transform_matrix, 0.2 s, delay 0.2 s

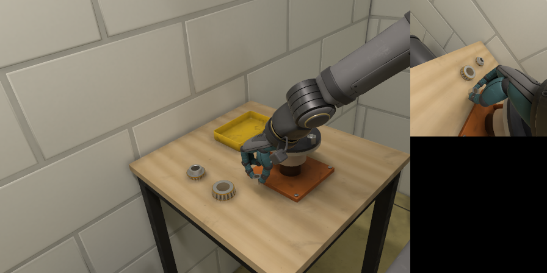R 441 159 68, -1 -1 -100, 100 7 -1, 5, tips 13 27 104, 13 53 105, 6 38 54. Base. Camera 67 562 504, 69 -52 -51, -65 -75 -12
matrix: -0.075 0.997 -0.010 0.441 0.997 0.075 -0.011 0.159 -0.010 -0.010 -1.000 0.068; gripper: 0.005; thumb: 0.013 0.027 0.104; index: 0.013 0.053 0.105; middle: 0.006 0.038 0.054
base: 0.000 0.000 0.000

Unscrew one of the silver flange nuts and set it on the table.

matrix: -0.007 1.000 -0.003 0.437 1.000 0.007 0.000 0.170 0.000 -0.003 -1.000 0.016; gripper: 0.000; thumb: 0.014 0.032 0.103; index: 0.013 0.048 0.104; middle: 0.006 0.038 0.053
